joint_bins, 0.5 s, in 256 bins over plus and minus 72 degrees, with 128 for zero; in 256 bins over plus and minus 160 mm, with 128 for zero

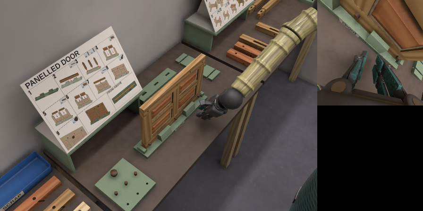R joints 129 43 35 130 -122 -57 73, 675 -234 56, 52 -12 -84, 27 -91 30, 26. Torso joints 561. Camera 285 661 1187, 38 -54 -75, -81 -58 0

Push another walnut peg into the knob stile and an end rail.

103 107 165 116 138 88 63 59 128
